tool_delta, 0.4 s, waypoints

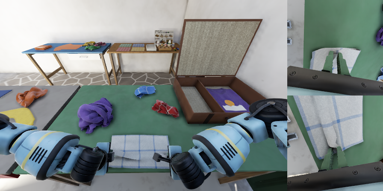R 132 553 158, -1 91 41, 0 -41 91, 12. L -173 551 171, 1 91 42, -2 -42 91, 12. Base. Head 0 41. Camera 1376, 0 66 75, 100 0 0

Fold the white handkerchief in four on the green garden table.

R500499499500500500513 L500498499500500500513 E500500
